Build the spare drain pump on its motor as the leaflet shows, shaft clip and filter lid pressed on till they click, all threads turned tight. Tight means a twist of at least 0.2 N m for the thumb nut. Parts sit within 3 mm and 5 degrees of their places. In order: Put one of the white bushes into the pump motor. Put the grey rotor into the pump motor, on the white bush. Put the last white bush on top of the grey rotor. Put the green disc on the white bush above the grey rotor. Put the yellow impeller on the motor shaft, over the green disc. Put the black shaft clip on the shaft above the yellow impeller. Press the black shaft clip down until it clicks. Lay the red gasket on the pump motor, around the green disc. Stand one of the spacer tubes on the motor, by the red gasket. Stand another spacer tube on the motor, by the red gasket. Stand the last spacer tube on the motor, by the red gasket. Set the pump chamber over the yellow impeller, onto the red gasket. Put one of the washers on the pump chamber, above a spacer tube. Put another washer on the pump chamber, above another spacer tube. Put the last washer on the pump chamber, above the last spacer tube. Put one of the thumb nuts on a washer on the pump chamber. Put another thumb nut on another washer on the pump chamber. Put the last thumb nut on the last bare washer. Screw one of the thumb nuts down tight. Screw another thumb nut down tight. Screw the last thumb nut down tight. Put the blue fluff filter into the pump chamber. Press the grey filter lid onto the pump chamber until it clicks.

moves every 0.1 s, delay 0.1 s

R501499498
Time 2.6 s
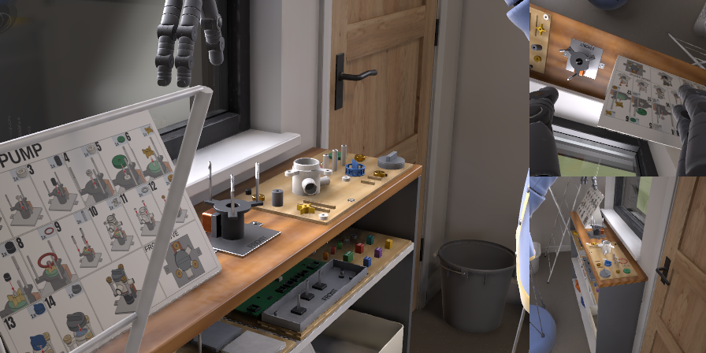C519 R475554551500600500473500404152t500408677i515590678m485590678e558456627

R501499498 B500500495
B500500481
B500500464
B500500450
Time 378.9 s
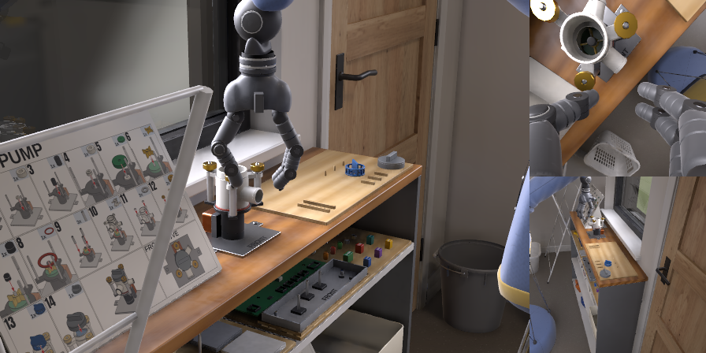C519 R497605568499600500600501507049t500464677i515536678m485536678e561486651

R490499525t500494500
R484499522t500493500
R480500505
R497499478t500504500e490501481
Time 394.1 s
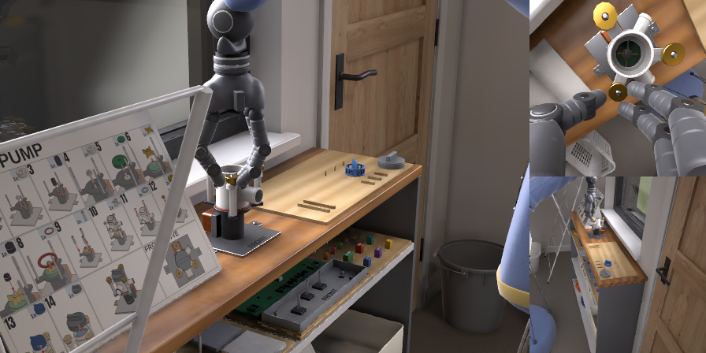C519 R487605570500600500595500532020t500473677i515521678m485510678e559485646

Rt500523491i500481493m500485492
Rt500528486i500475489m500480489
R500499499500502500500t500522489i500478490m500487493
R501498499500510500500t500523489i500475489m500493496
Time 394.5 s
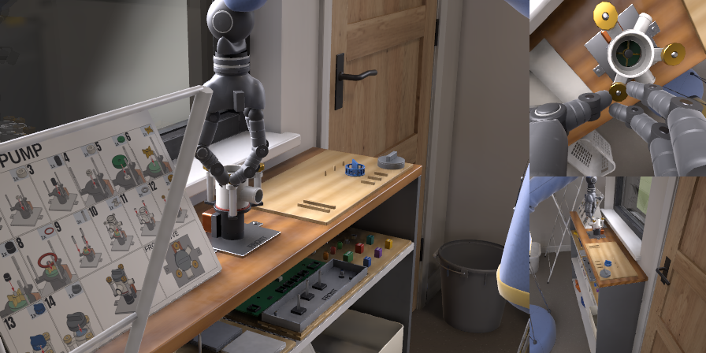C519 R487605570500600500595500532004t500481674i515519678m485496671e559486646

R500498499500518500500
R500498499500523501500t500524488i500473488m500494497
R500498499501525501500m500493497
R500499499501524500500
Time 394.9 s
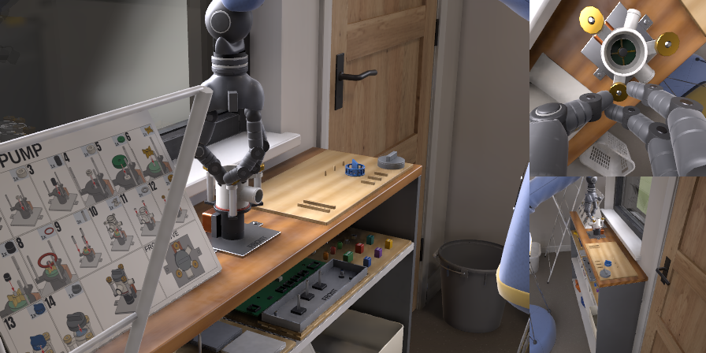C519 R487605570500600500600500509001t500482674i515519678m485493670e558488648

R500499499500524500500e496508503
R500498499500525500500e499502501
R501498499500525500500e502494496
R501499499500525500500e502496497
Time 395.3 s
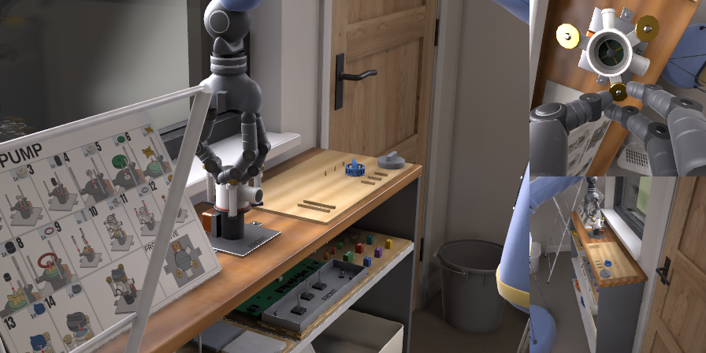C519 R486605570500600500597500474001t500482674i515519678m485493670e556490648

R501499500500525500500
R501499500500525500500
R501499500500523500500
R502499499500515500500
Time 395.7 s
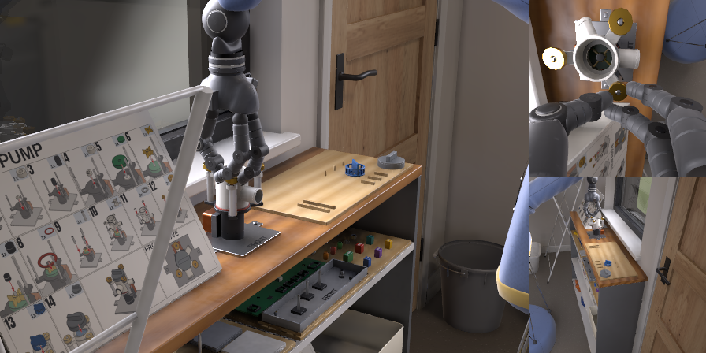C519 R485605570500600500581500441001t500482674i515519678m485492670e556490648

hold
hold
Rt500518493i500479492m500496498
Rt500506498i500493498m500498499
Rt500499500i500501500m500501500
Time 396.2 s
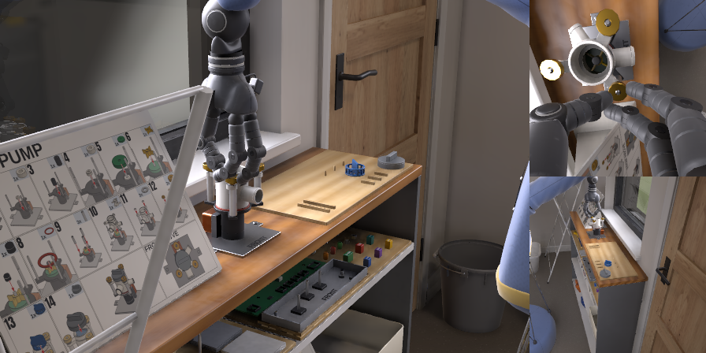C519 R485605570500600500573500432001t500482674i515519678m485492670e556492649

Rt500499499i500502500m500502500
Rt500498499i500504500m500504500
Rt500498500i500504500m500505501
Rt500492501i500506500m500521505
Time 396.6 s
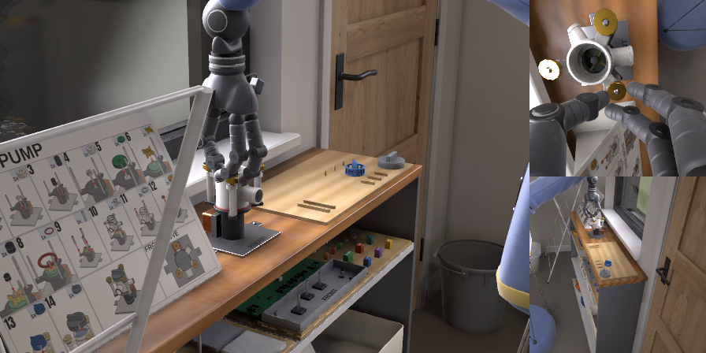C519 R485605570500600500573500432007t500478674i515521678m485494670e556492649

Rt500489502i500504500m500526506
Rt500490502m500523505
R500499499t500498501m500514503
R500499499500497500500t500504500m500508502
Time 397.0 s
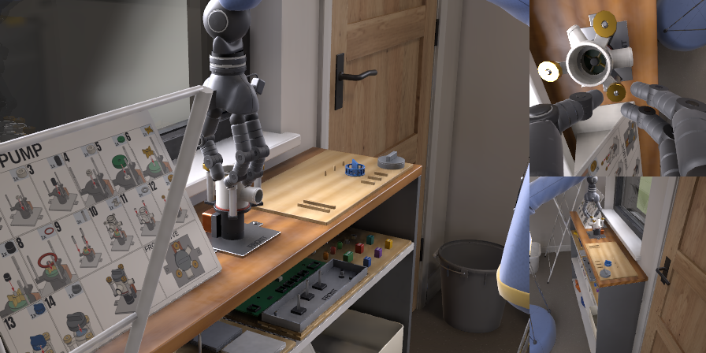C519 R486605570500600500573500431032t500468676i515526678m485518676e556492649

R501499499500480500500t500505500
R503499498500462500500e505486492
R504499498500454500500
R504498498500452500500
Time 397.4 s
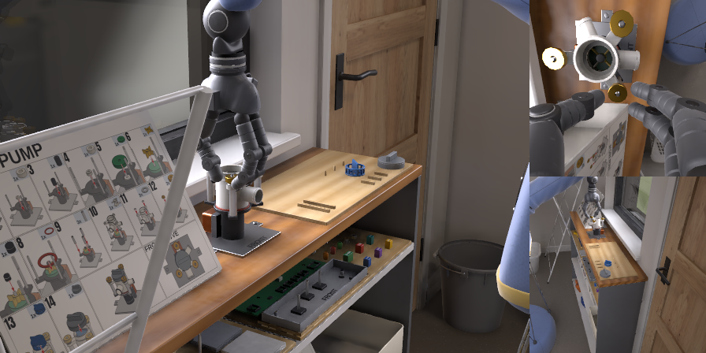C519 R486605570500600500589500455032t500471676i515526678m485526678e557489648

R503499498500451500500
R503499499500455500500e506484490
R502499498500472500500
hold
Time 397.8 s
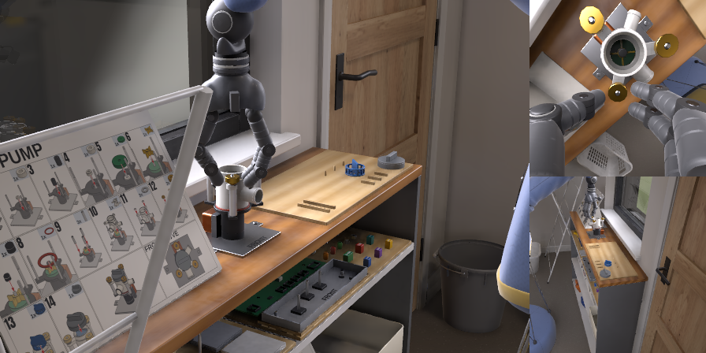C519 R487605570500600500597499524032t500472676i515526678m485526678e560482643

hold
hold
Rt500505500i500495500m500495500
hold
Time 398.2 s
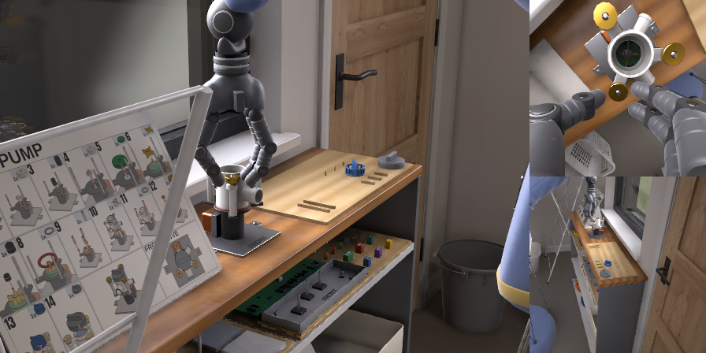C519 R487605570500600500595500532032t500472676i515526678m485526678e561480643

Rt500505500i500495500m500495500
Rt500505500i500495500m500495500
Rt500504500i500495500m500495500
Rt500505500i500499500m500495500
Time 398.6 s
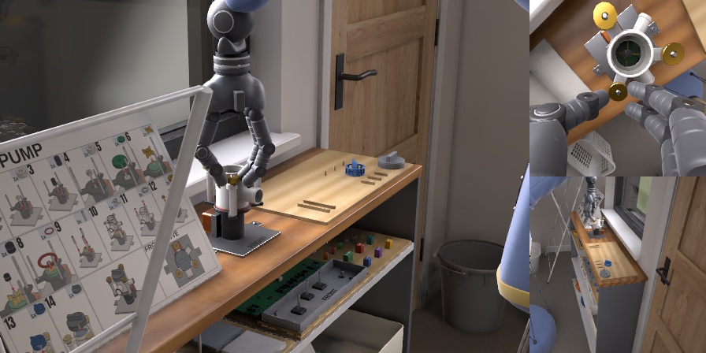C519 R487605570500600500595500532020t500478676i515521678m485520678e561480643

Rt500499500m500495500
Rm500495500
Rm500495500
Rm500495500
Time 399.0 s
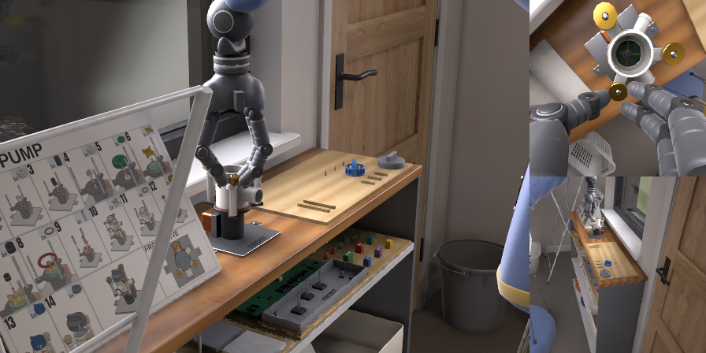C519 R487605570500600500595500532017t500478677i515521679m485514678e561480643

R500499499m500495500
Rt500501500m500499500
Rt500512495i500490496m500493496
Rt500522491i500482494m500486493
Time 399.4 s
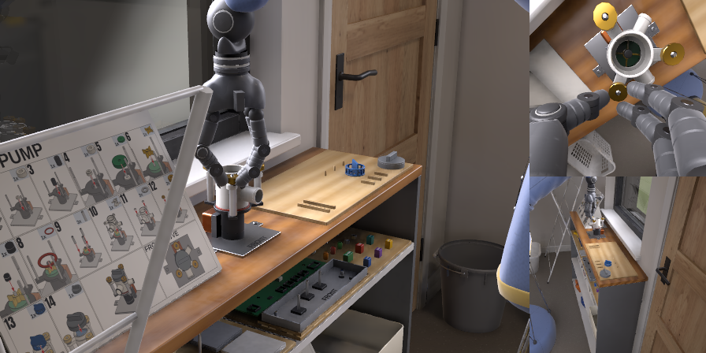C519 R487605570500600500595500532015t500478677i515521678m485509678e561480643

Rt500517493i500485495m500489495
Rt500517493i500484494m500493497
R501498499500505500500t500519491i500480492m500496498
R501498499500514501500t500522490i500478491m500495497
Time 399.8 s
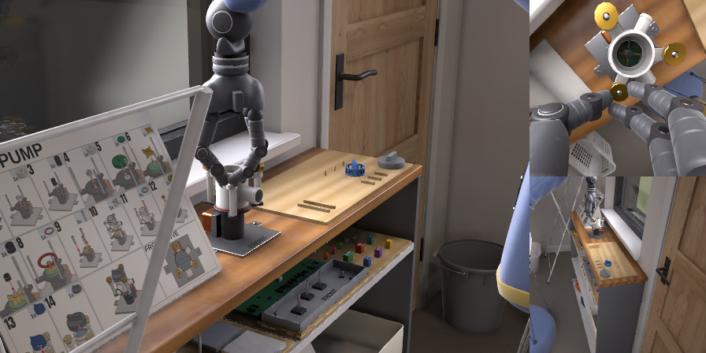C519 R487605570500600500595500531004t500482675i515520678m485498672e561480642

R500498499500521501500t500524488i500475490m500493496
R500498499500524500500t500526486i500474488m500492495
R500498499500525500500m500493496
R500498500500525500500i500473488
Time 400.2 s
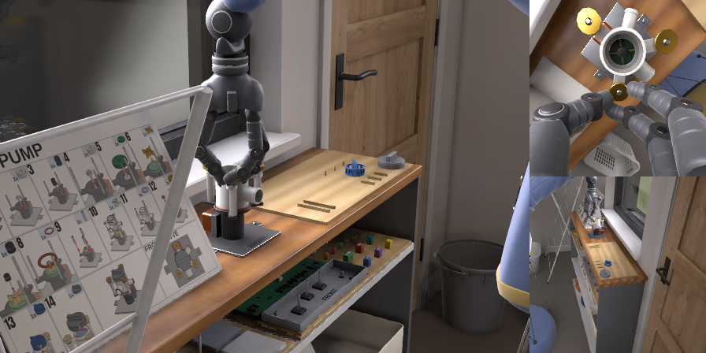C519 R486605569500600500600500505002t500483675i515520678m485495671e559484645

R501498500500525500500e497508504
R501498500500526500500
R501498500501526500500
R501498501501526500500
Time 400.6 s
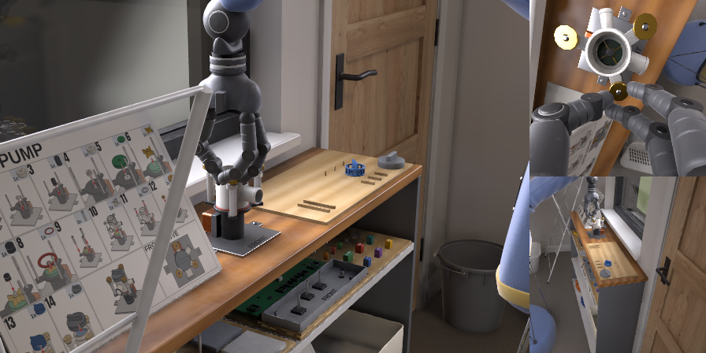C519 R486605569500600500596500470001t500483675i515520678m485494670e558487646

R502498503501525500500t500525487m500495497
R502498504500525501500i500475489
R503498504500520500500
R504498504501511500500t500525487i500477490
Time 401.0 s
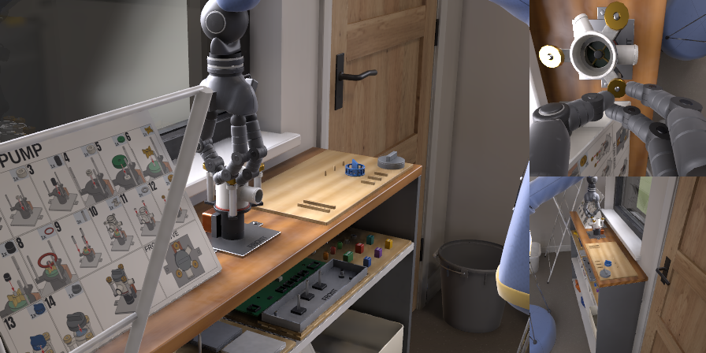C519 R485605569500600500579500439000t500484674i515518677m485494670e556491648

hold
hold
Rt500519491i500482493m500496498
Rt500507497i500494498m500499499
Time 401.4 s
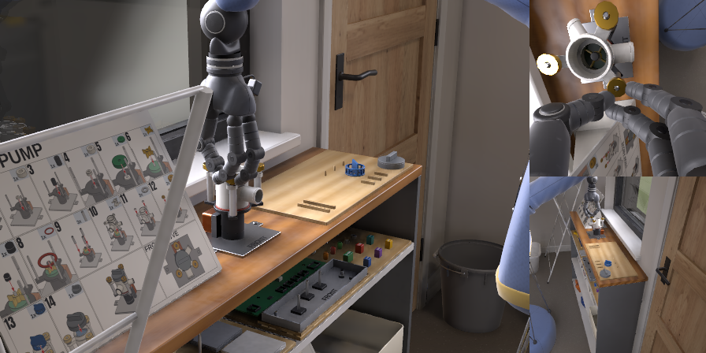C519 R484605569500600500574500432000t500485675i515518677m485495671e555492649

Rt500499500i500501500m500501500
Rt500498500i500502500m500502500
Rt500498500i500503500m500503501
Rt500497500i500504500m500505501
Rt500492500i500507500m500521504
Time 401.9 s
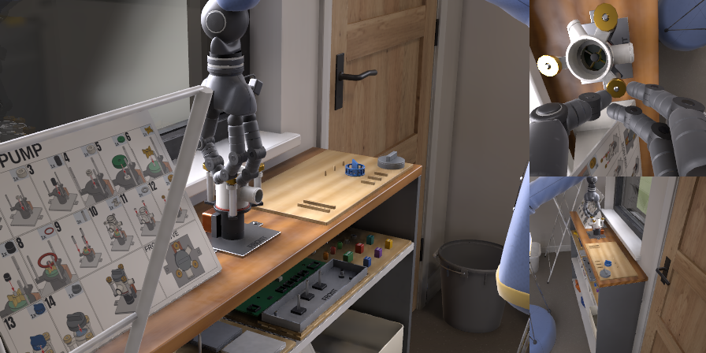C519 R485605569500600500573500432007t500479676i515521678m485497671e556492649

Rt500491500i500505500m500523505
Rt500491500i500502500m500521505
Rt500498501
R500499499500498500500t500502501m500507502
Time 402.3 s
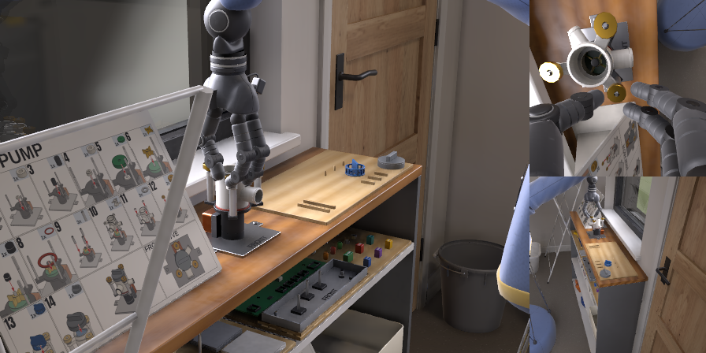C519 R486605570500600500573500431031t500470676i515526678m485520676e556492649

R501499500500485500500e502494497
R501499501500472500500t500502500
R502499500500465500500
R502499500500464500500
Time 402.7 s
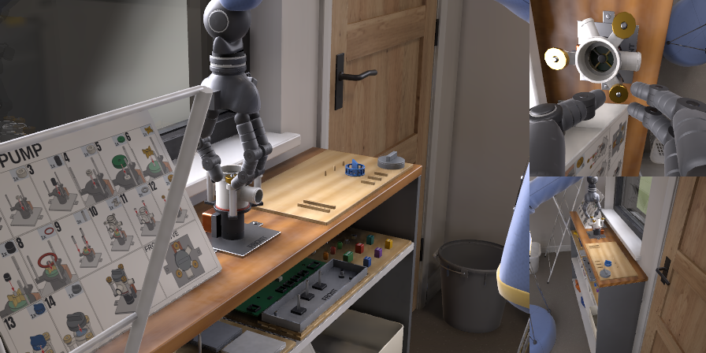C519 R486605571500600500589500454031t500472677i515526678m485525678e557489648

R501499501500465500500e505489494
R501499501500468500500
R501499500500479500500
hold
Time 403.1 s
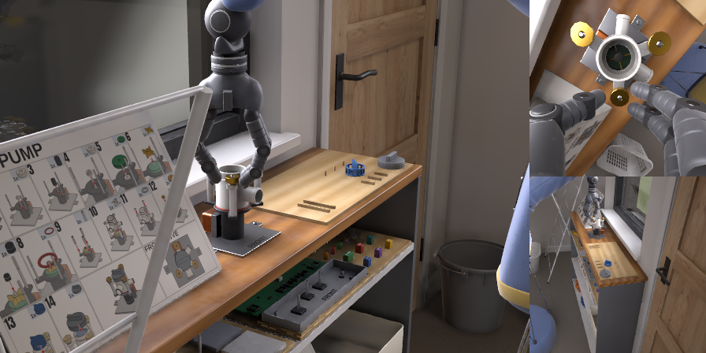C519 R486605572500600500600500502030t500473677i515526678m485525678e559484646

hold
hold
Rt500505500i500496500m500496500
hold
Rt500505500i500496500m500496500
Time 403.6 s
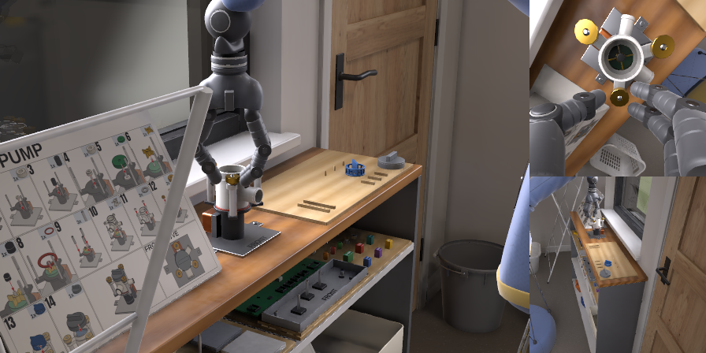C519 R486605572500600500600500504029t500474677i515525678m485524678e560484646

Rt500505500i500496500m500496500
Rt500505500i500496500m500496500
Rt500500501i500496500m500496500
Rt500499500i500501500m500496500
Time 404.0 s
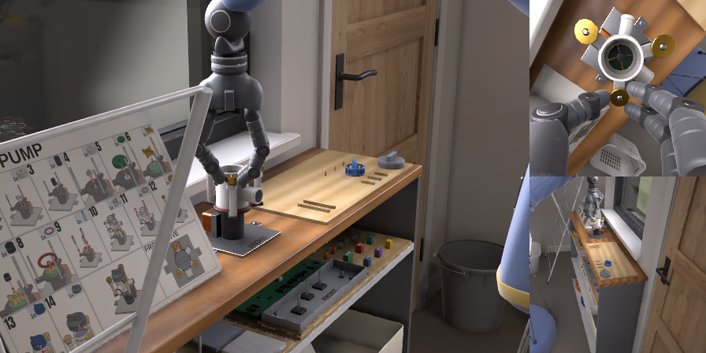C519 R486605572500600500600500504018t500479677i515521678m485519678e560484646

Rm500496500
Rm500495500
Rt500508498i500495499m500497499
Rt500515494i500489497m500491496
Rt500516493i500488496m500490495
Rt500518492i500487495m500487494
Rt500520491i500484494m500486494
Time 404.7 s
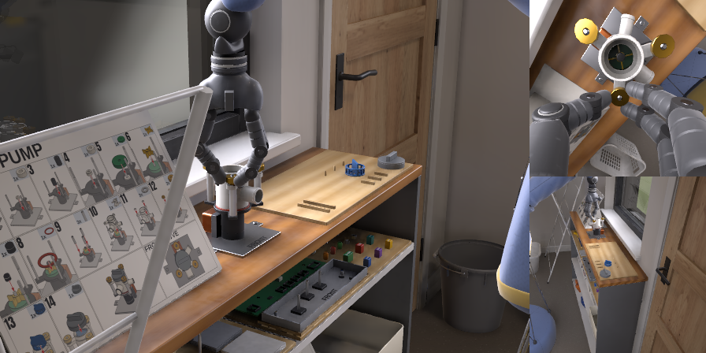C519 R486605571500600500600500504013t500481676i515519678m485514677e560484646

Rt500521491i500483494m500485494
Rt500523490i500482493m500485494
R501498500500503500500t500526488i500479492m500484493
R501498500500510500500t500528485i500476490m500483492
R501499500500514500500t500529484i500475489m500482491
R502499500500516500500m500484492
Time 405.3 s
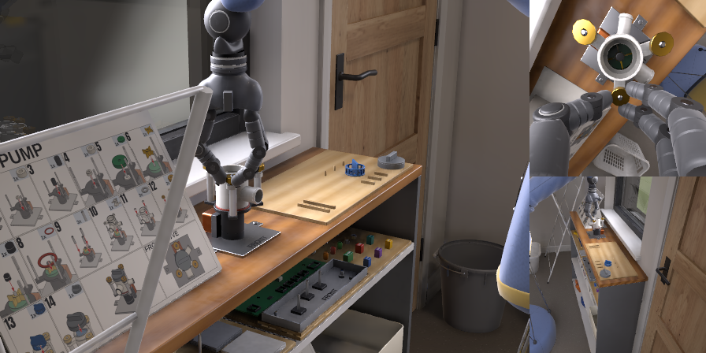C519 R486605571500600500600500498010t500482676i515519677m485511676e559485646

R502498501500517500500
R502498501500517500500m500487494
R503498501500517500500e499504503
R503498501501517500500
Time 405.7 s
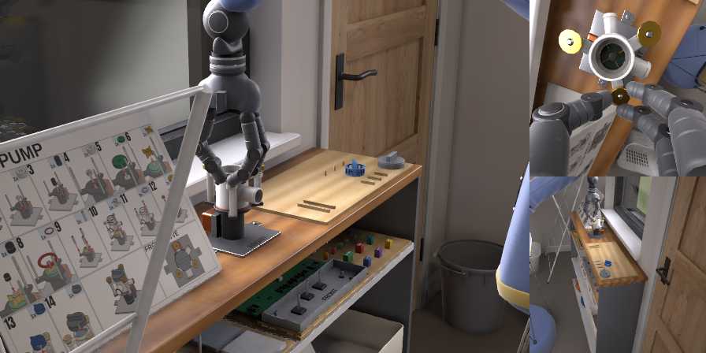C519 R486605571500600500597500475009t500483676i515519677m485509675e558488648

R503498501501517500500
R503498501500517500500
R503498501500513500500
R503499500500507500500
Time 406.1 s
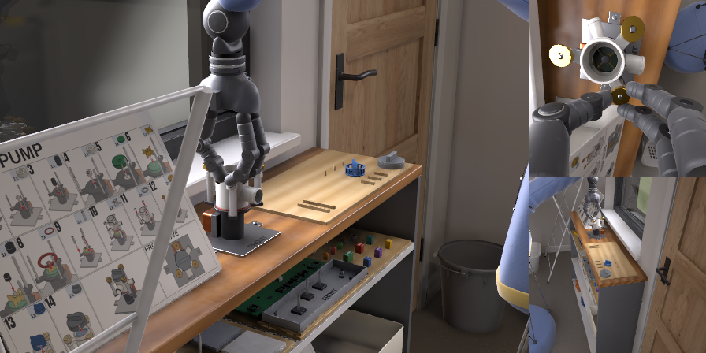C519 R485605572500600500589500454010t500482676i515519677m485511676e558489649

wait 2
Rt500523489i500482492m500488495
Rt500508497i500494498m500496499
Rt500499500i500501500m500501500
Rt500498500i500502500m500502500
